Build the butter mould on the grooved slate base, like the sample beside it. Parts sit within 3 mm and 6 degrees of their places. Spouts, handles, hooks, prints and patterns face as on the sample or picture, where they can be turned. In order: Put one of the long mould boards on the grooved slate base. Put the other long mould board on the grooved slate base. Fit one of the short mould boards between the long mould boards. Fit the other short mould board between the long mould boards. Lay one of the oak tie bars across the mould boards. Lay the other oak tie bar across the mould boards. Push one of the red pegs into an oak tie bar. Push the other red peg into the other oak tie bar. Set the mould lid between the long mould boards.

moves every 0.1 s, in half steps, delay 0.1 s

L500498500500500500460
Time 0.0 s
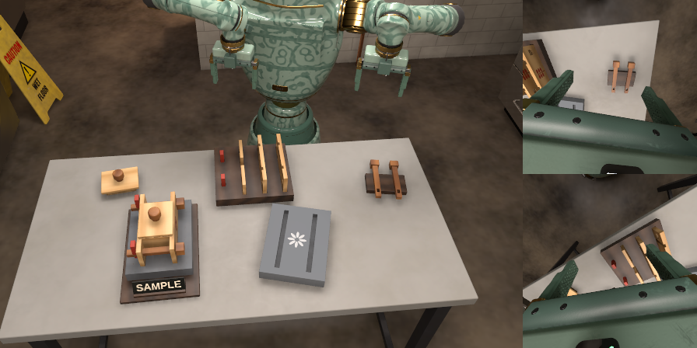C547 R479718543500600500597499477110e422668587 L581708522499600500597501477110e634678566

R494502503500502500500 L493502498500500500460
R484504504500506500500 L482510498500498500460
R469510505500512500500 L459520492500494500464
R450516506500520500500 L438534484500492500500
R429524507500528500500 L416546478500488500500
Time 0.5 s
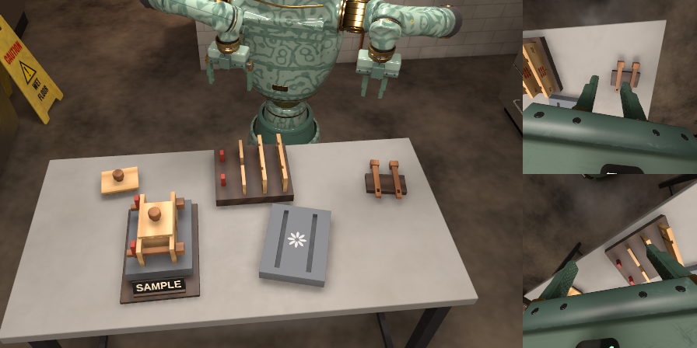C547 R474720544500600500595500470110e419669589 L575712520499600500598501480035e631678563

R415528509500532500500 L399554475500486500500
R411530510500534500500 L389558473497486500500
R409532509501536501500 L388560472497486500500
R418528509501534501500 L388560472499486501500
R429524510501528501500 L388562472499486501500
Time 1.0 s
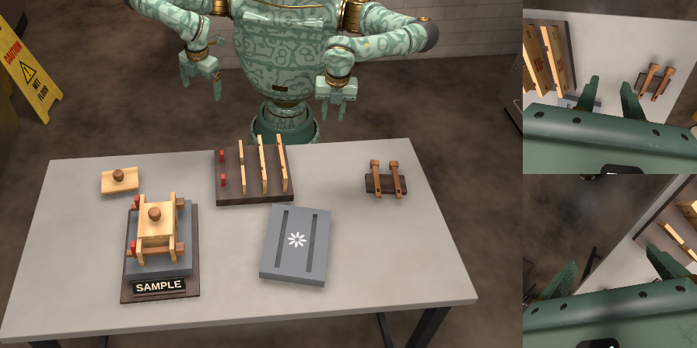C547 R451728546500600500581500442110e405675599 L547727513501600500600499493035e612680549

R446518507500522500500 L390562472499486501500
R466512505499514501500 L392558473499484501500
R483506502499506501500 L404556478499486501500
L425552483499490501500
L454544486499494501500
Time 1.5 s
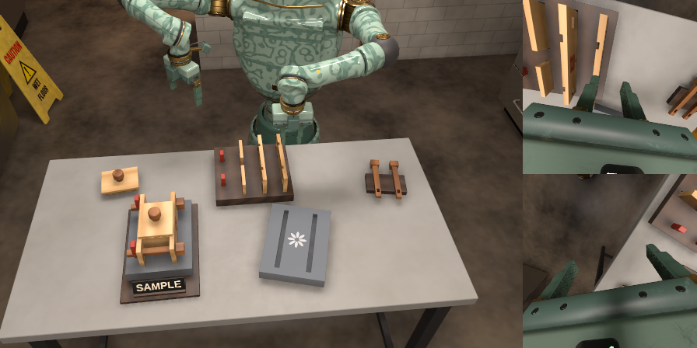C547 R440732547500600500572500430110e398679606 L518743506501600501600499506035e584687540

L480536494
L496522498
hold
R500498503 L500500500
hold
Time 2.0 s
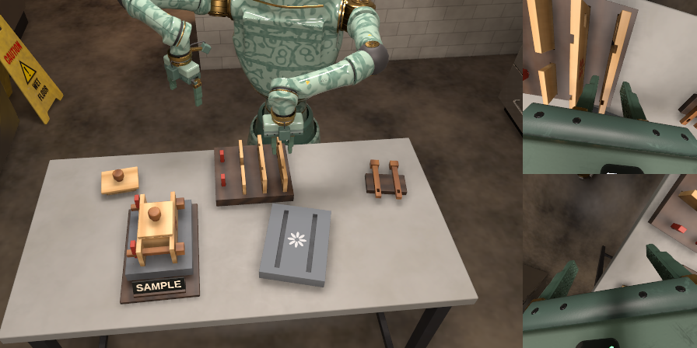C547 R440732547500600500572500430110e398679606 L514750504500600500600500508035e577692539

hold
hold
L501498501
R501498501 L503496503
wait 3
L499508501
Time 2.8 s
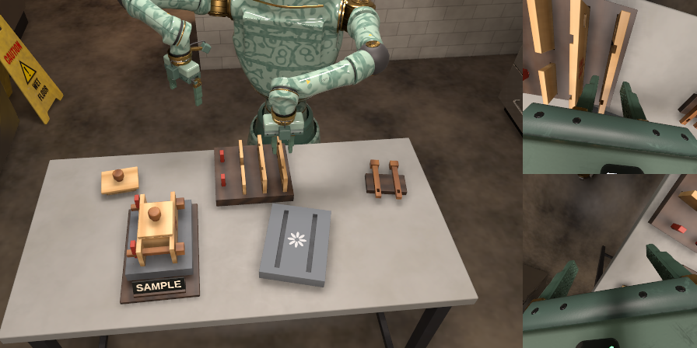C547 R440732548500600500572500430110e398679606 L514750505500600500600500508035e578692539

L499520501499498501500
L500534500
L501542499
L500536500
L500524503
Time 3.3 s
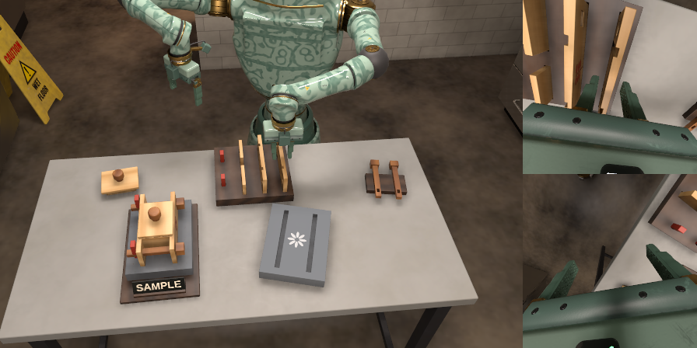C547 R440732548500600500572500430110e398679606 L514757504500600500600500509035e578696539

L500510503499500501500
L501502501
hold
L500500500500500500465
hold
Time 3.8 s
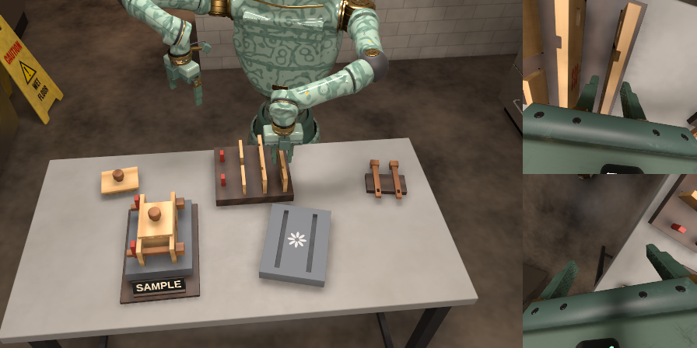C547 R440732548500600500572500430110e398679606 L514760504499600499600501509035e578698538

hold
hold
hold
hold
R501494501 L501494501
R501482501e503486500 L500482503e501494504
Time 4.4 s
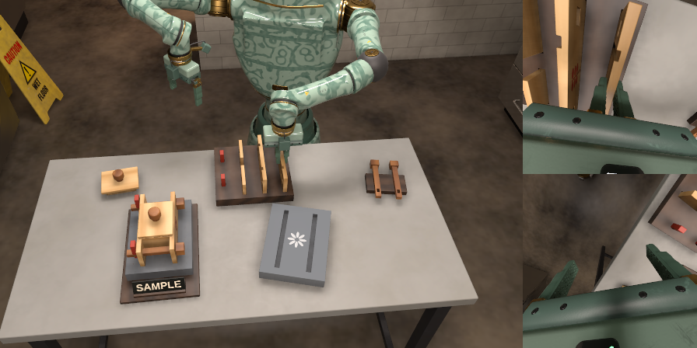C547 R440732548500600500572500430110e398679606 L514760504499600499600501509012e578698538

R500468503e504472504 L500466503e498480510
R501456504e506462506 L500452503e495466513
R501450504e508460506 L501446501e495460513
R501454501e507462504 L501454501e495464513
R500458500e507460504 L500458500e495466513
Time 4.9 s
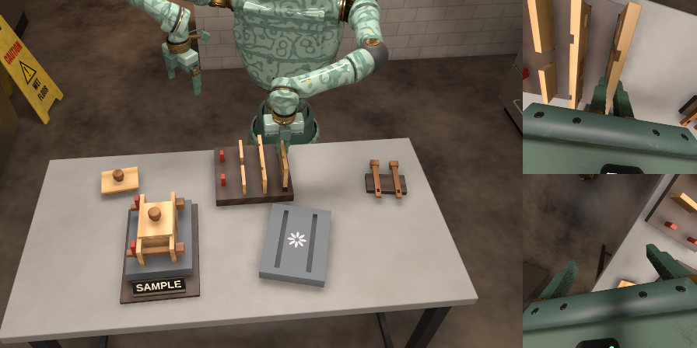C547 R440721548500600500572500430110e400671608 L514749504499600499600501509012e577692541

R500462500e507460504 L499462501497500500500e494466511
R500464503e507462504 L500464503e494468511
R501460501e507460504 L501460501500500500500e493466513
R500458500e507458504 L500458500e491464511
R500464500e507462504 L499464501e493470510
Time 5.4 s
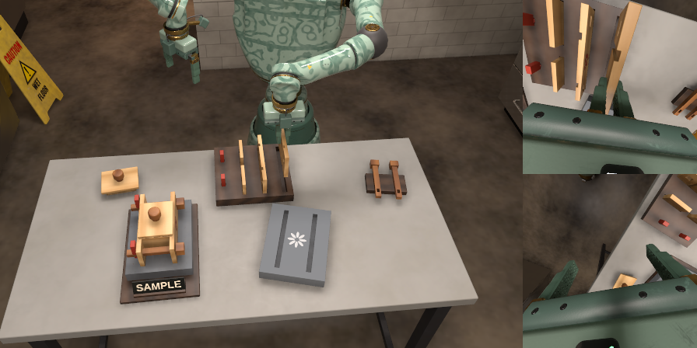C547 R440710548500600500572500430110e402660609 L514739504499600499600501509012e576682544

R500468500e506466503 L500466500e494474508
R500468500e506468503 L503468500e494474508
R501470501e504468502 L501472501e493476510
R501480501e504472502 L500480500500500500500e491484508
R500494500 Le497498506
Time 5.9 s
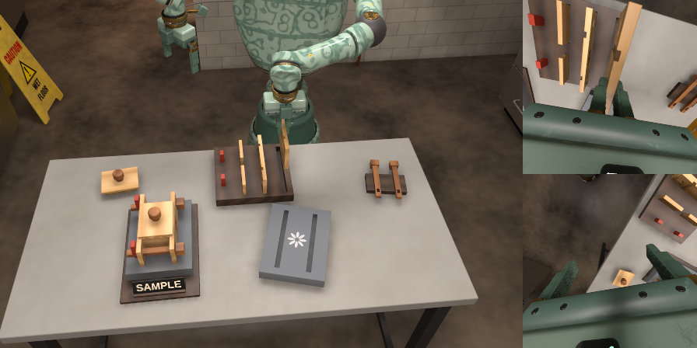C547 R440702548500600500572500430110e403650610 L514730504499600499600501509012e574675547

hold
L500498500
hold
hold
hold
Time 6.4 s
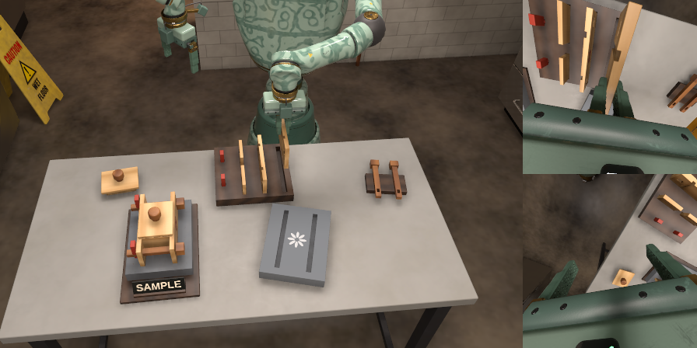C547 R440702547500600500572500430110e404648610 L514730504499600499600501509012e573675547

B501499500
B503499500
B505498500
B507497500
B509496500
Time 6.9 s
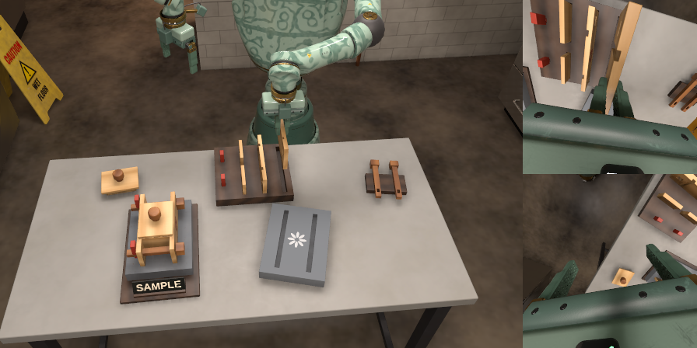C547 R439702546500600500572500430110e403648609 L513730503499600499600501509012e572674546

B511496500
B513495500
B514494500
B516494500
B517493500
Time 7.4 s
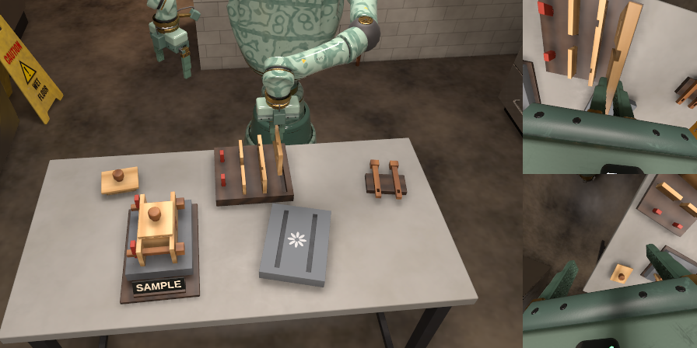C547 R435702540500600500572500430110e399648603 L509730497499600499600501509012e568674541

B518493500
B520492500
B521492500
B522491500
B523491500
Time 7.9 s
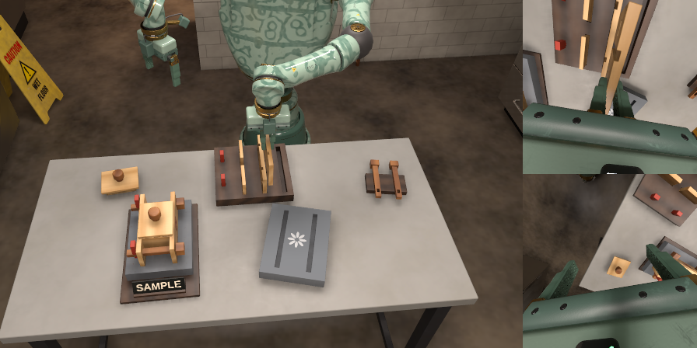C547 R428702531500600500572500430110e393648594 L502730487499600499600501509012e562674531

B524490500
B524490500
B524490500
B525490500
B525490500
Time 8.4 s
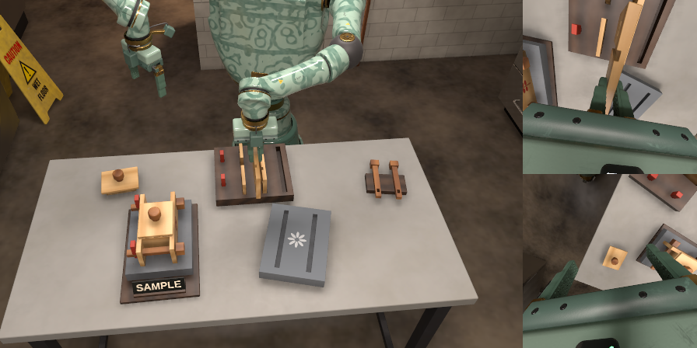C547 R420702519500600500572500430110e384648582 L493730476499600499600501509012e554674520

B525490500
B525490500
B525490500
B524491500
B523491500
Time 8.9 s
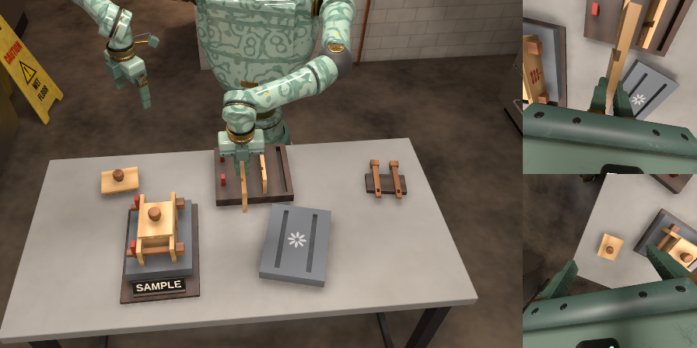C547 R411702507500600500572500430110e376648570 L485730463499600499600501509012e545674508

B523491500
B522491500
B521492500
B519492500
B518493500
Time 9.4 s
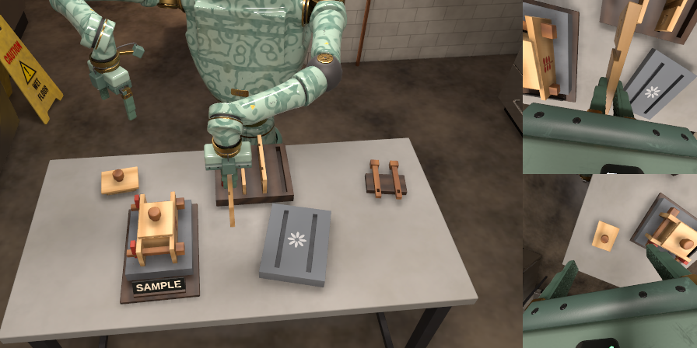C547 R404702496500600500572500430110e368648559 L477730453499600499600501509012e537674497

B517493500
B515494500
B513494500
B512495500
B510496500
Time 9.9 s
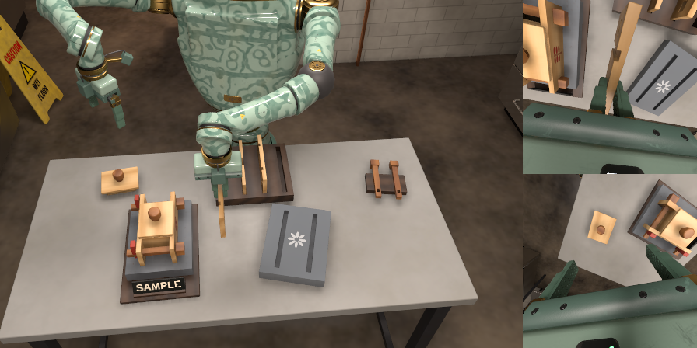C547 R398702488500600500572500430110e363648551 L472730445499600499600501509012e532674489

B508497500
B506498500
B505498500
hold
hold
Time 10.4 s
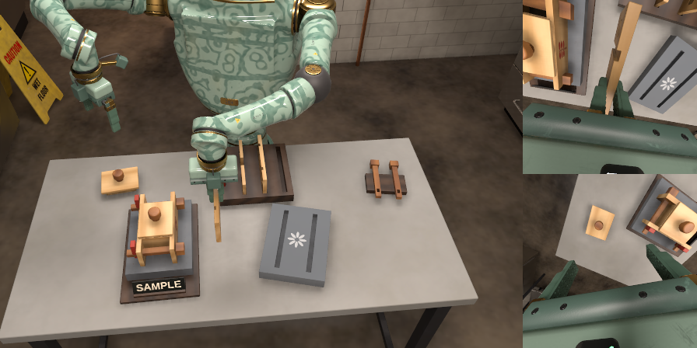C547 R396702485500600500572500430110e360648548 L470730442499600499600501509012e529674485

hold
hold
hold
hold
L511502500500502500500
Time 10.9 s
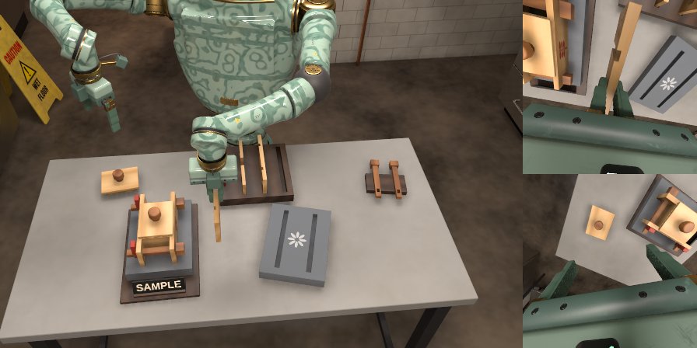C547 R396702485500600500572500430110e360648547 L470730442499600499600501509012e529674485

L527504499
L548510496500506500500
L568516493499508499500
L584520492499510499500
L595522492500512500500
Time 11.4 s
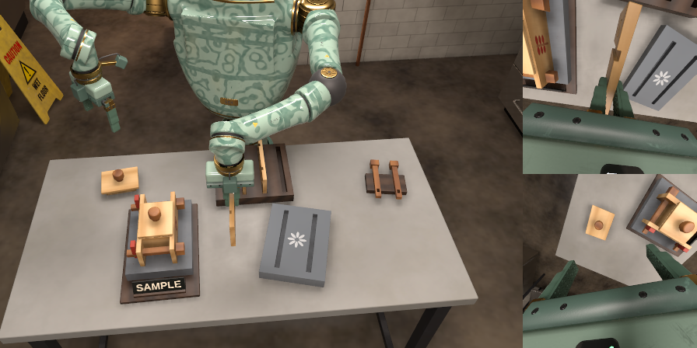C547 R396702485500600500572500430110e360648547 L482733441500600498600500503012e539676485

L599524491500512500500
L598524490499510499500
L596524491499512499500
L596524491499512499500
L596524491497510500500
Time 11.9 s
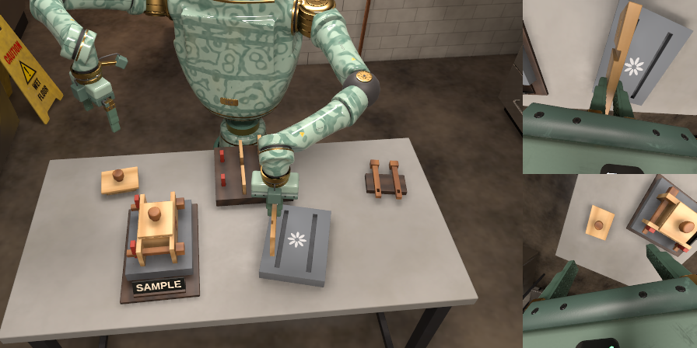C547 R396702485500600500572500430110e360648547 L509740438499600497600500492012e560681488

L595524492499510499500
L584520492499510499500
L565518493499508499500
L541524497
L518526499500502500500
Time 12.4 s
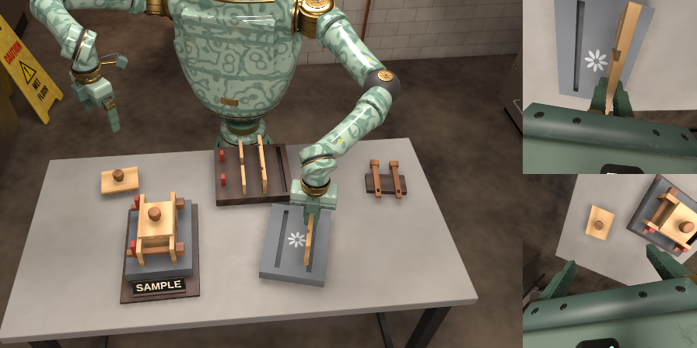C547 R396702485500600500572500430110e360648547 L531747435500600496599500483012e574685495

L506520500
L499510501
L499504501
L500502503
hold
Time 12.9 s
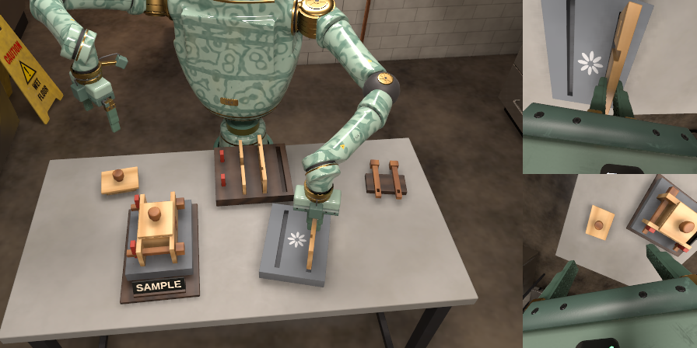C547 R396702485500600500572500430110e360648547 L532751435500600496598500483012e575687495

hold
L500498500
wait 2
L499504501499500501500
L500508503
L501508501499500501500
L501508501
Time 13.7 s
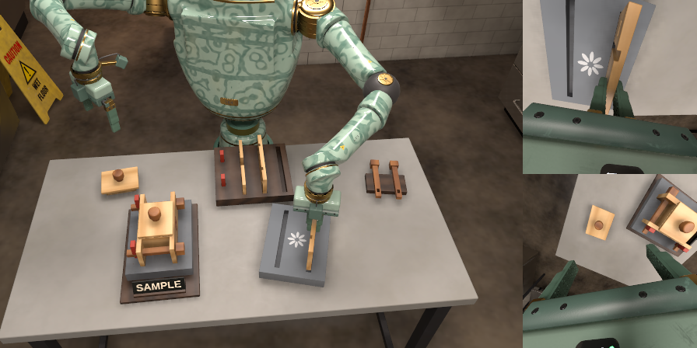C547 R396702485500600500572500430110e360648547 L532753435499600495598500483012e575688496

L500508503
L500508506
L500508503
L500508503
L500508500503500500500
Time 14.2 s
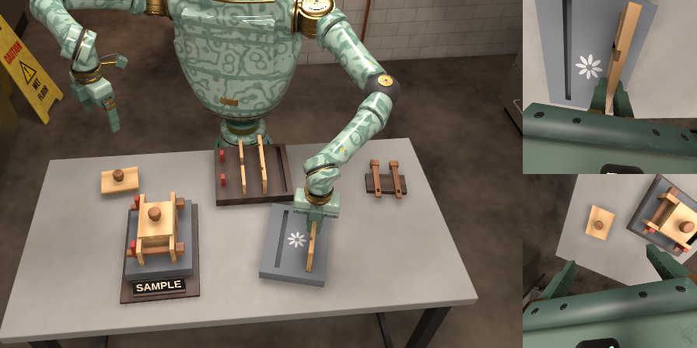C547 R396702485500600500572500430110e360648547 L532755436499600495598500483012e576689496

L499508499506500500500
L499508499
L499506499504500499500
L500504500
L500504500
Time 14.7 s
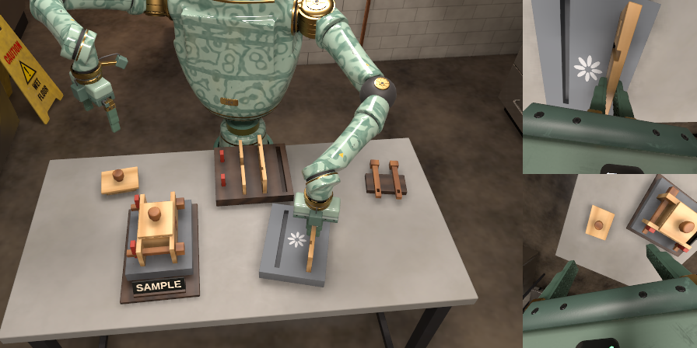C547 R396702485500600500572500430110e360648547 L532758435499600498599500483012e573690495

hold
hold
hold
L500498500
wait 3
L500500500500500500514
hold
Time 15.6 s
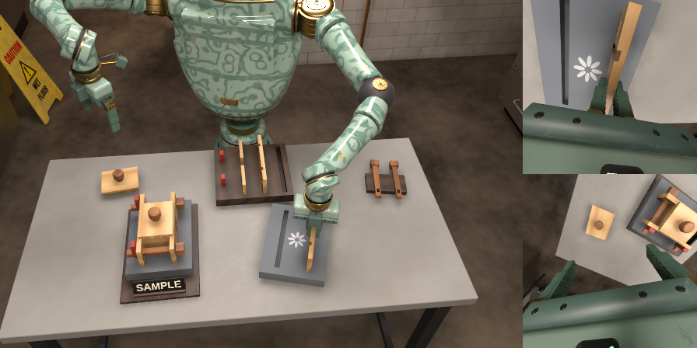C547 R396702485500600500572500430110e360648547 L532758435499600499599500483013e572690495

hold
hold
hold
hold
hold
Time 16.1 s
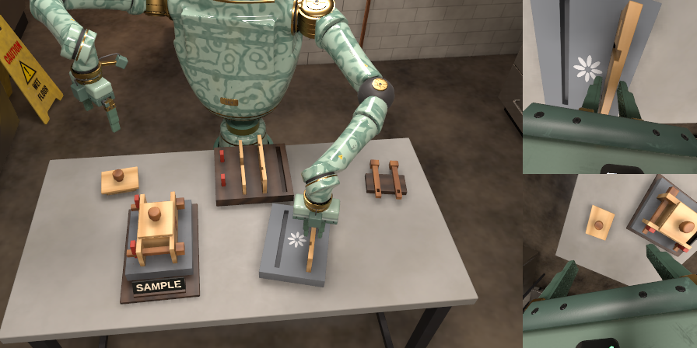C547 R396702485500600500572500430110e360648547 L532759435499600499599500483026e572690495

hold
L500488503
L500474503
L500454503
L496442507500500500510
L487450524500498500500
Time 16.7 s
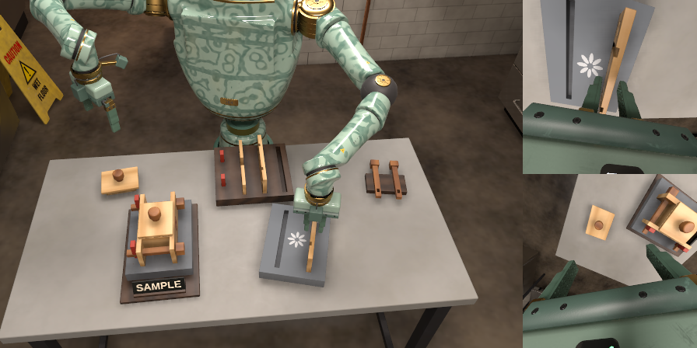C547 R396702485500600500572500430110e360648547 L532751435499600499599500483027e574688495

L479468545500494500500
L467482570500492500500
L457492591503490500500
L449498603503488500500
L446500609503488500500
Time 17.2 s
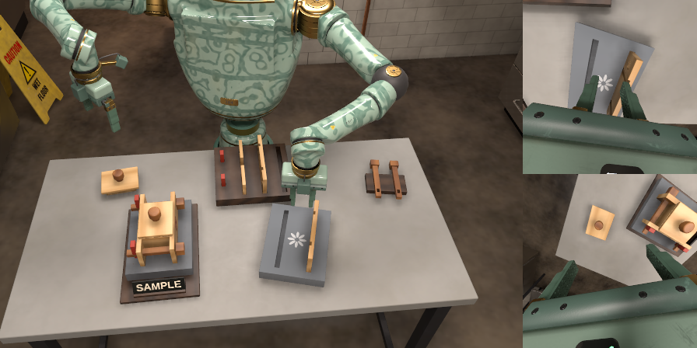C547 R396702485500600500572500430110e360648547 L523745453500600499599500490036e580683498

L446500609503488500500
L446500609501488501500
L445498610501488501500
L445498610503488500500
L449500603501490499500
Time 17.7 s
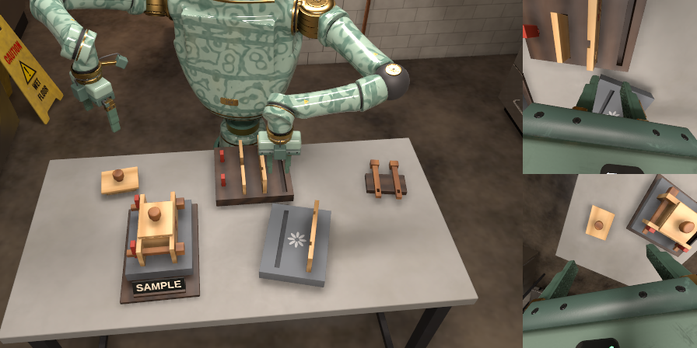C547 R396702485500600500572500430110e360648547 L509745483500600499600500501036e580682498

L452502595501490501500
L463506574501492501500
L473514553503494500500
L487522529
L495524513
